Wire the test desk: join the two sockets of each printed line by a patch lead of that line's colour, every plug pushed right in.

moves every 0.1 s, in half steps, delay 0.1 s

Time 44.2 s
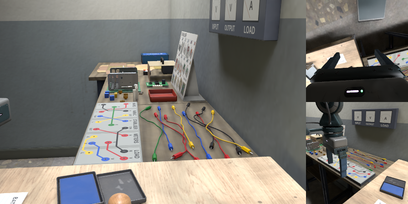C516 R408533400500600500514500599110e351437456

hold
B505500500
B516500500
B532500500
B546500500
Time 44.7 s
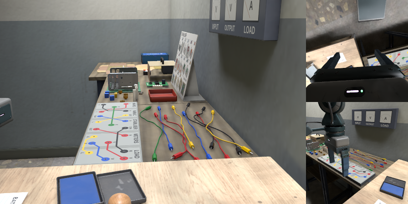C516 R412533400500600500514500599110e353437456

B555500500
B558500500
B555500500
B547500500
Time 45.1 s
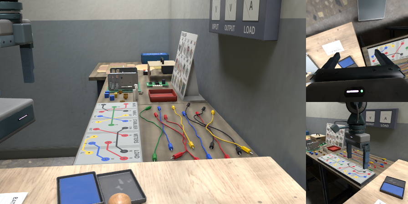C516 R435533397500600500514500599110e374437453

B534500500
B518500500
hold
hold
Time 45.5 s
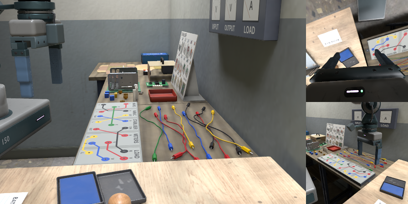C516 R448533395500600500514500599110e390437450

hold
hold
hold
hold
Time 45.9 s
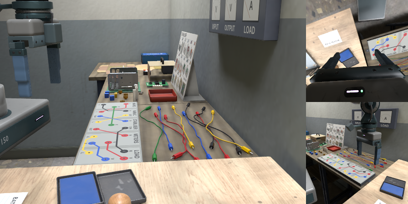C516 R447533395500600500514500599110e389437450

R509506506499496504460
R520516512501492508460
R539532521501484518460
R554544530501476529460
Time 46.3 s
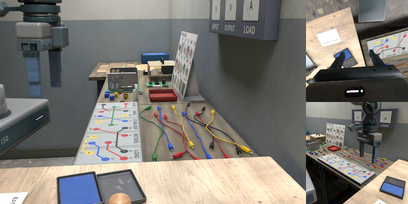C516 R450535396496600500510500600067e392438449

R568556538499468538460
R574562541496464544486
R578564544494462546500
R578564544492462543500
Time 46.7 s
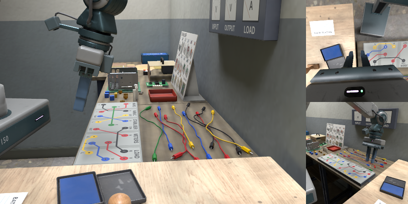C516 R464547405468594495486500599023e411446443

R578564544489462541500
R578562544485462540500
R578560544481462541500
R579560546479464541500
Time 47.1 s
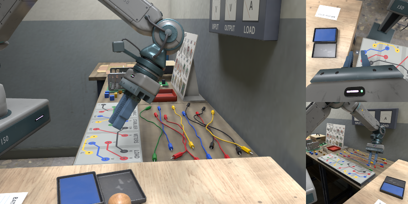C516 R481561414444579475459500591023e437464444

R583556549478464535500
R589552550481466527500
R597542551489472514500
R601536548498478502500
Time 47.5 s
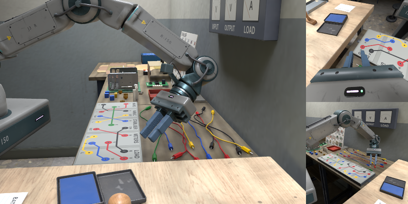C516 R499572425437559449437500578023e458490457

R587536537505484493500
R566538528508490489500
R538534513508496491500
R517526505
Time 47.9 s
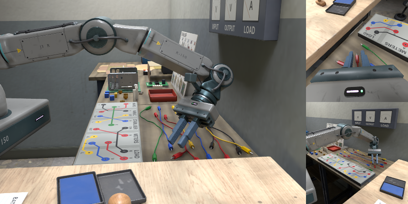C516 R516580432445563445430500571023e465511464

R504514501
hold
R500500500
hold
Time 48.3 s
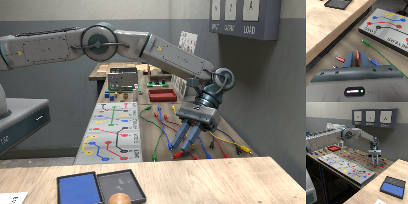C516 R517583433446564446430500571023e466515464

hold
R496504499
R494506499
R496510497
R500510498
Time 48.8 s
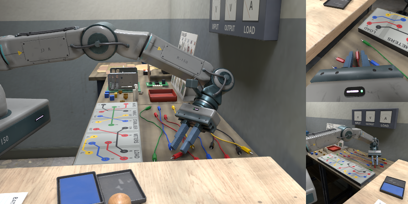C516 R516584433446564446430500571023e466515464

R500512500
R500512500
R500512500
R500512500
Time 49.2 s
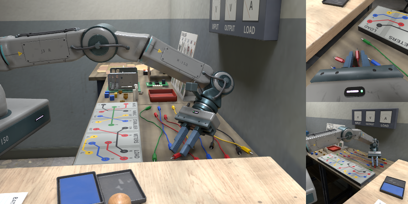C516 R516586433446564446430500571023e466516464

R500510500
R500512500
R500500500
hold
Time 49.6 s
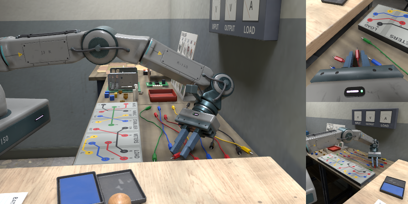C516 R516587432446564446430500571023e466518464

hold
hold
hold
hold
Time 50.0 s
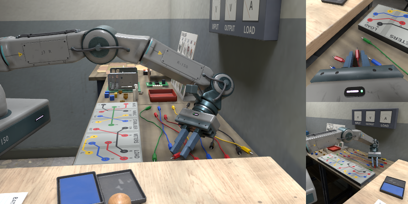C516 R516587433446564446430500571023e466517464

R498500500500500500477
hold
hold
R500500500
R498494500
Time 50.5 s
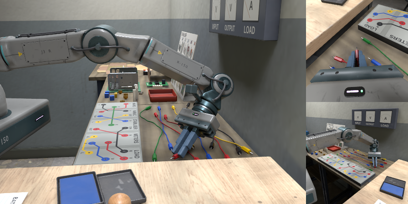C516 R516587433446564446430500571010e466517464

R496482499500498500500
R483468495500496498500
R463456492502490498500
R442452486507488495500
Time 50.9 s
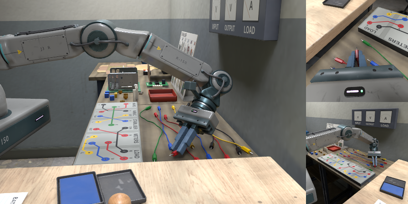C516 R515584432447564445428500570010e465511464

R426456481514486488500
R421460476524488480500
R421460474538494470500
R427462475549500462500
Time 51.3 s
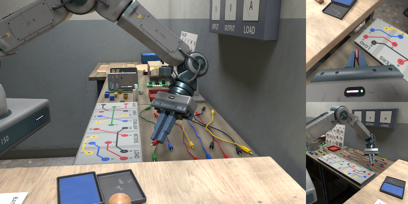C516 R501575428458574447422501563010e453480459

R437466477554506457500
R445476476557510455500
R456488474559512453500
R462496473557510451500
